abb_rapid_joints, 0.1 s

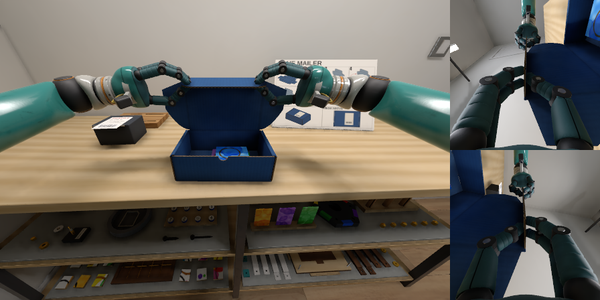R joints 47 30 -13 64 127 -67 -97, 588 -87 209, 19 98 8, -27 -3 96, 0, tips 0 -8 145, 12 7 147, -12 6 146. L joints 47 30 -11 64 125 -69 -96, 586 96 208, 19 -98 8, 26 -2 -96, 0, tips 0 8 145, 12 -7 147, -12 -7 146. Torso joints 486. Base. Head 0 30. Camera 198 0 248, 87 0 -50, 0 -100 0
T_ROB_R: MoveAbsJ [47.4,29.7,-13.4,63.7,126.8,-67.1,-97.2], vmax, fine, tool0;
T_ROB_R: g_MoveTo 0.0;
T_ROB_R: Set_thumb [0.0,-8.4,144.6];
T_ROB_R: Set_index [11.5,6.7,146.6];
T_ROB_R: Set_middle [-11.5,6.1,145.7];
T_ROB_L: MoveAbsJ [46.6,29.5,-11.2,64.0,125.2,-68.6,-96.3], vmax, fine, tool0;
T_ROB_L: g_MoveTo 0.0;
T_ROB_L: Set_thumb [0.0,7.5,145.3];
T_ROB_L: Set_index [11.5,-7.4,146.9];
T_ROB_L: Set_middle [-11.5,-6.9,146.1];
Set_torso [485.7];
Set_base [0.0,0.0,0.0];
Set_head [-0.1,29.7];

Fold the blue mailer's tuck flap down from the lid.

T_ROB_R: MoveAbsJ [47.9,27.6,-11.2,59.7,125.9,-70.0,-109.2], vmax, fine, tool0;
T_ROB_R: Set_thumb [0.0,4.2,137.6];
T_ROB_R: Set_index [11.5,-7.4,140.0];
T_ROB_R: Set_middle [-11.5,-4.5,140.9];
T_ROB_L: MoveAbsJ [47.3,27.7,-9.4,60.5,125.0,-71.2,-108.5], vmax, fine, tool0;
T_ROB_L: Set_thumb [0.0,-7.7,136.9];
T_ROB_L: Set_index [11.5,5.9,140.8];
T_ROB_L: Set_middle [-11.5,2.8,141.2];
Set_base [0.1,0.1,0.0];
